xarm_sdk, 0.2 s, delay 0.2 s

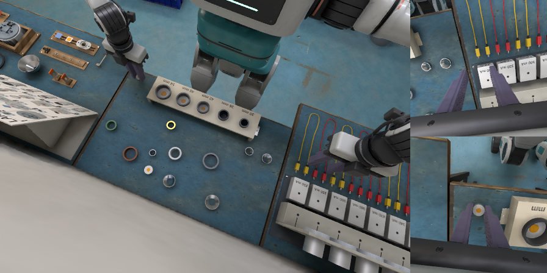R 293 -295 37, 0 0 -100, 1 100 0, 23. L 381 384 163, 1 0 -100, 1 100 0, 45. Base. Camera 600 97 720, -27 -8 -96, -41 91 4
right.set_servo_cartesian([293.2, -294.7, 36.9, 179.9, 0.3, 179.5])
right.set_gripper_position(151)
left.set_servo_cartesian([380.8, 384.4, 162.6, 179.8, 0.3, 179.5])
left.set_gripper_position(297)
base.move(0.0, 0.0, 0.0)

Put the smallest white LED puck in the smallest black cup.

right.set_servo_cartesian([294.8, -226.5, 80.1, 180.0, 0.1, 179.6])
right.set_gripper_position(112)
left.set_servo_cartesian([380.8, 384.6, 162.5, 179.8, 0.3, 179.5])
base.move(-0.1, 0.0, 0.0)
